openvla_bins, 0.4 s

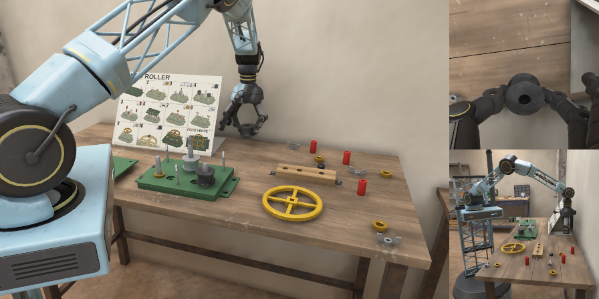R 87 -84 1258, 2 91 41, -87 -19 46, 40, tips 0 -33 175, 30 96 175, 0 31 178, -30 99 175. Base. Camera 510, -1 -92 -40

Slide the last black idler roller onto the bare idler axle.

124 104 57 129 126 127 42 128 128 128 128 127 128 128 128 128 128 128 128 128 128 128
